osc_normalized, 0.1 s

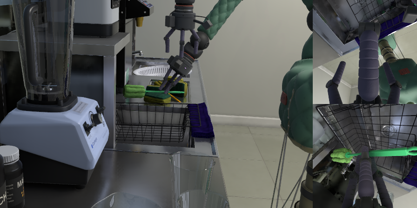R 643 -116 314, 55 23 -81, -75 -29 -59, 17. L 582 63 489, 0 0 -100, 0 -100 0, 102. Camera 587 1455 716, 5 -96 -28, -100 -7 4

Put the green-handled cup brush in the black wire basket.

[0.027, 0.051, -0.101, 0.003, -0.001, 0.013, 1.00, 0.000, 0.000, 0.000, 0.000, 0.000, 0.000, -1.00]
